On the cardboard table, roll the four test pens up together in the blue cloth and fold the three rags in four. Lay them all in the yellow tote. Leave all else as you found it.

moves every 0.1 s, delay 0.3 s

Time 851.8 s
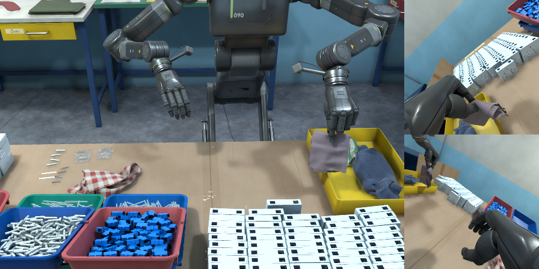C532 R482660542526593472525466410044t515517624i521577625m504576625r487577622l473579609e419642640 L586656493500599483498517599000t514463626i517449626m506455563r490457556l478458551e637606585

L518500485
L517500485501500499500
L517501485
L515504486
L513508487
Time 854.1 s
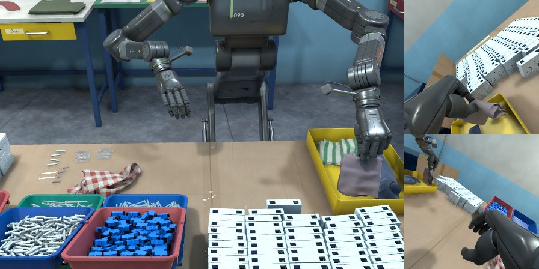C532 R482660542526593472525466410044t515517624i521577625m504576625r487577622l473579609e419642640 L600663477502599486498514599000t514463626i517449626m506455563r490457556l478458551e628609581

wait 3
L500504498501500499500
L500509495502499498500
L500513493502499498500
L501513494501500498500
L501513497501500498500
L501513500
L501513503
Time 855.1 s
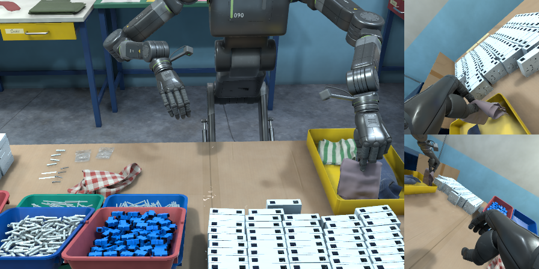C532 R482661542525593472525466409044t515517624i521577625m504576625r487577622l473579609e419642640 L600667475504599488498512599000t514463626i517449626m506455563r490457556l478458551e621611579

L501512506e503503502
L500510508
L500508511
L500508513
L500507514
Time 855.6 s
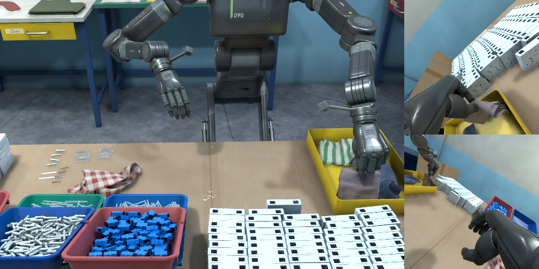C532 R482660542526593472525466410044t515517624i521577625m504576625r487577622l473579609e419642640 L600674476506599489498512599000t514463626i517449626m506455563r490457556l478458551e620613579

L500507514
L500507514499500501500
L500508513
L500509513499500501500
L499508513499500501500
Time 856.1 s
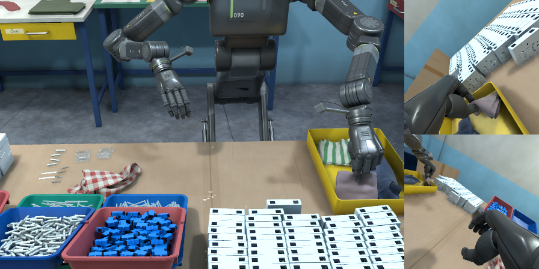C532 R482661542526593472525466409044t515517624i521577625m504576625r487577622l473579609e419642640 L600679483505599488498512599000t514463626i517449626m506455563r490457556l478458551e628615583

L500509513498500501500
L500509513498500501500
L500509512498500501500
L499508512498501501500
L500509512498501501500
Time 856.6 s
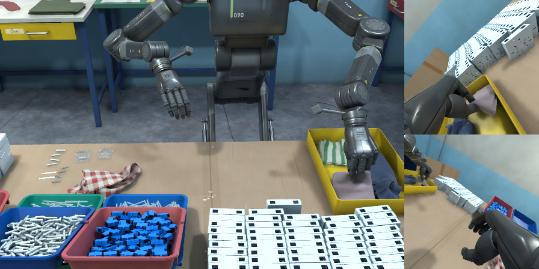C532 R482661542526593472525466409044t515517624i521577625m504576625r487577622l473579609e419642640 L600683488504599486498514599000t514463626i517449626m506455563r490457556l478458551e634618587

L500505508499500501500
hold
hold
hold
L500501503495500500500
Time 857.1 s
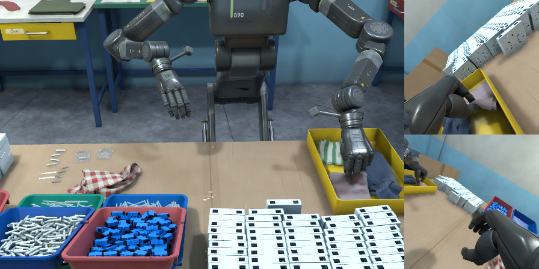C532 R482660542526593472525466409044t515517624i521577625m504576625r487577622l473579609e419642640 L600688493502599483498517599000t514463626i517449626m506455563r490457556l478458551e637621590

L501504506491500499500e508509509
L501506508488500499500e510513512
L501505508488500499500
L501506508488500499500
L501505507489500499500
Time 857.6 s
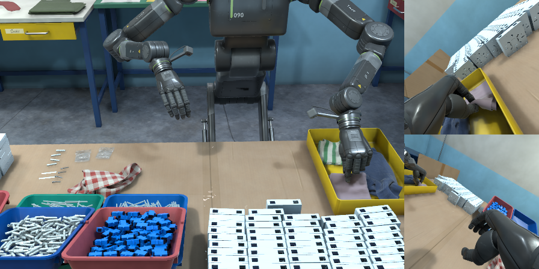C532 R482661542526593472525466409044t515517624i521577625m504576625r487577622l473579609e419642640 L600689494503596471498529596000t514463626i517449626m506455563r490457556l478458551e640624593

L501503505493500500500
L500500502497500500500
hold
hold
hold
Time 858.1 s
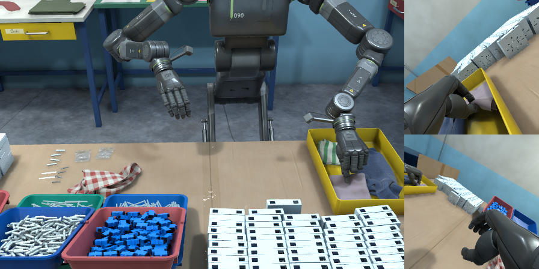C532 R482660542525593472525466410044t515517624i521577625m504576625r487577622l473579609e419642640 L600691496504591460498540591000t514463626i517448626m506455563r490457556l478458551e642631598

L499501503502500500500t502480493i503516494m500500501r500500501
L498502506503500500500t502486496i502509497m500501505r500501502l501502502
L498501507t501498498i499497500m500502510r500501505l501502505
L500499506t500496498i499499500m500500508r500502505l501502508
L501498505t500501498i498492499m500500506l500501506
L501498506t501496498i499496499m500500503r500500502
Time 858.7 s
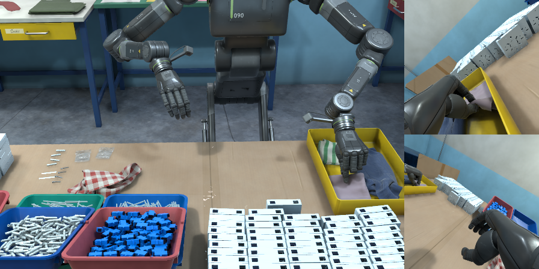C532 R482660542525593472525466410044t515517624i521577625m504576625r487577622l473579609e419642640 L599692498504592462498538592000t515463626i518448626m506456566r490458557l479460552e642630598

L501498506t501502498i499491497r500500502
L500497506t500502500i499496500r500500502l500500501
L500496507t500508501i499492501r500500502
L500495508t500507501r500500502
L500493508t500511500i499490500
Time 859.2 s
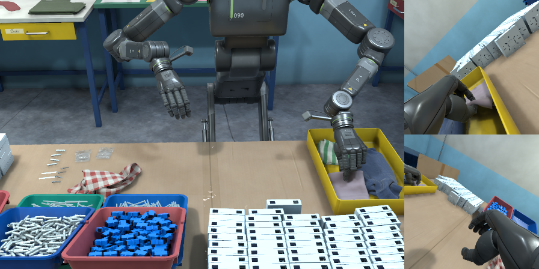C532 R482660542526593472525466410044t515517624i521577625m504576625r487577622l473579609e419642640 L599691500504592462498538592001t515464623i516441624m506456574r490459564l478461559e644630599

L500489509t500509500i500492500r500501501
L500481509t500506500r500501501
L500473509e511484502
L500464510
L500462511
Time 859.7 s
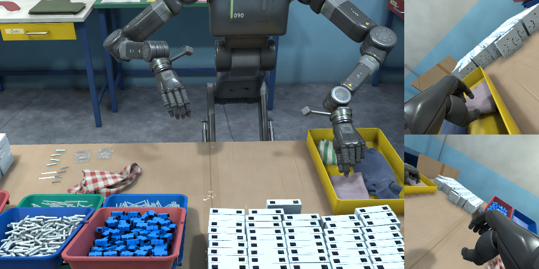C532 R482660542526593472525466410044t515517624i521577625m504576625r487577622l473579609e419642640 L599687505504592462498538592019t515476624i515430625m506456574r490460566l478461560e648629602

L500475508501500500500
L500489504
hold
hold
hold
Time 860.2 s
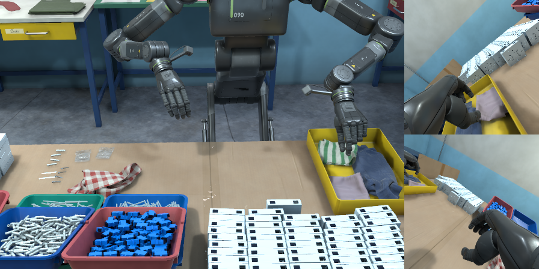C532 R482660542526593472525466410044t515517624i521577625m504576625r487577622l473579609e419642640 L599673508504593463498537593020t515477624i515429625m506456574r490460566l478461560e653622603

hold
L500499500
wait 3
Rt500499500i499501500m500499499
Rt500493501i498508501m500490495r500494498l500499500
Rt500483501i497519501m501477480r501478487l502484497
Rt500475499i495522499m502471462r502466468l506465482
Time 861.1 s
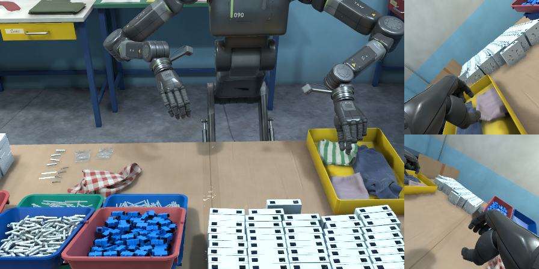C532 R482660542525593472525466410044t515517624i521577625m504576625r487577622l473579609e419642640 L599673508504593463498537593020t515477624i515429625m506456574r490460566l478461560e653622603

Rt500478498i496520497m502479459r502472453l506463460
Rm501491475r502486463l503478458
Rm500497490l500495472
Rm500500495r500500496l500501488
Rr500501495
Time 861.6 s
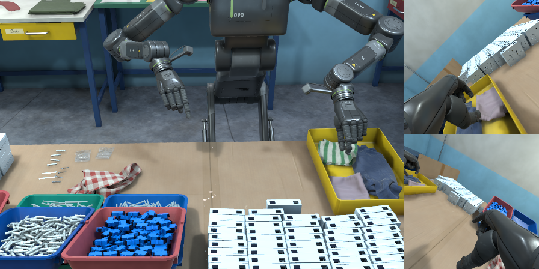C532 R482660542525593472525466410070t515489623i516605624m506544580r490540575l479538572e419642640 L599673508504593463498537593020t515477624i515429625m506456574r490460566l478461560e653622603

R499499501t500506501i499493502m500501497l501501498 L500498501t500503500i499498500
R490500506500497502500t500511501i499488502r500500497 L499492511498505503500
R480502513501494503500t500515501i500487501 L497484522496510506500i500498500
R473503518501493504500t500512500i500488500 L497479529495512508500
R472503519501493504500t500511500i500490500 L496478531496513508500
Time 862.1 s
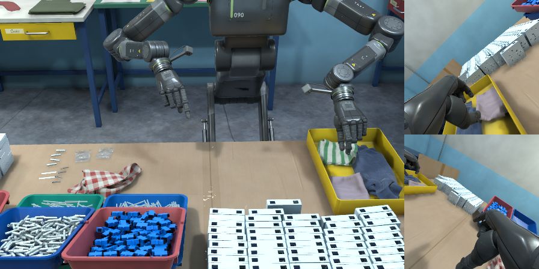C532 R481661543525593472527466410062t515494624i515599625m506544575r490541566l479539560e418641641 L599672509502592462500538592022t515479624i515428625m506456574r490460566l478461560e654621604

R473503516501493505500t500512500i500488500 L495481530496513508500
R473503513501493504500t500513500i500489500 L493482529496514508500
R476503509501494503500t500500499i500498500 L489488529496513507500e515491523
R478503504500495503500t500504500i500496500m500500499r500500499l500500499 L485492530497512506500
R479503500500496502500t500499500i500498500m500499500e495474499 L480497531497511506500
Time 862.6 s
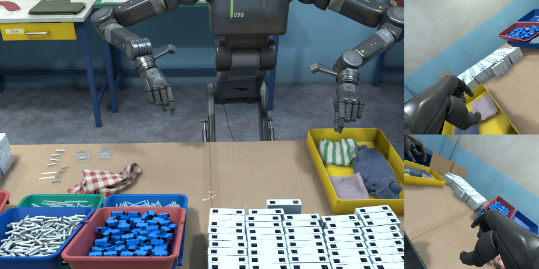C532 R467663552521595477540470414033t515514625i515580626m506544574r490540566l479539560e406618650 L595662524480588457515546588024t515480624i515427625m506456574r490460566l478461560e666617618

R480502498500496502500t500504500i500495500 L479497531497511506500
R481503498500496502500t501500500i500499500 L479499531497512506500
R480503497500496502500t501507499i501492499m500500499 L479498531497512506500
R480503497500496502500t500501500i500498500m500501500r500500501 L479499530497511506500
R481502497499496502500t500502500i500497500 L478499530497511506500
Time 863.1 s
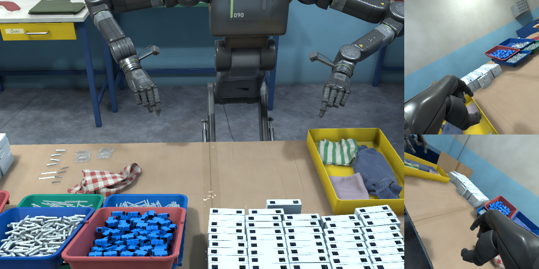C532 R456664552519596478548472417028t515516624i515576626m506543574r490540565l479539559e404606651 L585660541463583458527553580024t515480624i515427625m506456574r490460566l478461560e670617628

R481503498499496502500i499502500 L479499530497511506500
R481503498500496502500 L479499530497511506500
R481503497500496502500 L479499530497512506500
R481503497500496502500 L478499530497512506500
R481503497500497502500e502506498 L479499530497511505500
